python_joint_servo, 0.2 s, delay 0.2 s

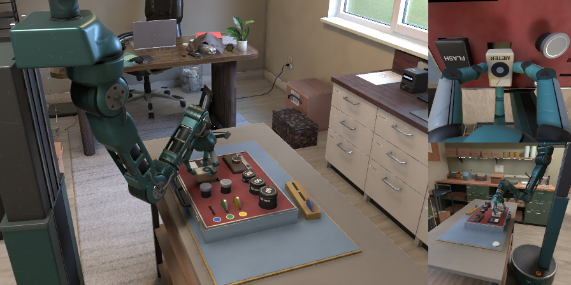R joints -46 15 113 16 -90 161, 348 320 109, 0 0 -100, -34 -94 0, 51, tips 0 -32 152, 30 17 152, -29 17 152. Torso joints 693. Base. Camera 220 -1000 885, 11 89 -45, 99 -13 -1
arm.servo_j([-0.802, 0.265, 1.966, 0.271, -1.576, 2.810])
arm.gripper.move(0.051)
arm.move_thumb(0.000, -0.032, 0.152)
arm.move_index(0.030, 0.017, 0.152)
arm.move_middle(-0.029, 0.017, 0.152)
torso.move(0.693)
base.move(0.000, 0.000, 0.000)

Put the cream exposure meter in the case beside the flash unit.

arm.servo_j([-0.795, 0.271, 1.929, 0.270, -1.546, 2.803])
arm.gripper.move(0.036)
arm.move_thumb(0.000, -0.021, 0.148)
arm.move_index(0.015, 0.010, 0.147)
arm.move_middle(-0.015, 0.013, 0.148)
base.move(0.000, 0.000, 0.001)
